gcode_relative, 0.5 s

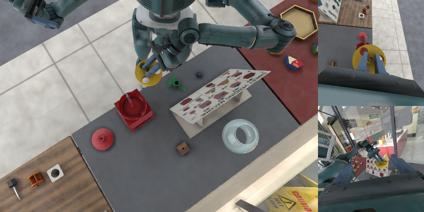R 330 -278 597, 20 98 -7, 98 -21 -8, 110. L 424 -23 416, 35 -59 -73, -87 -50 -1, 20. Base. Camera 734 52 1145, -24 -3 -97, -11 99 0

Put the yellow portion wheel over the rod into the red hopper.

T2 G91 G1 X12.5 Y-108.5 Z-23.7 A0.4 B0.0 C-3.7 S0.0
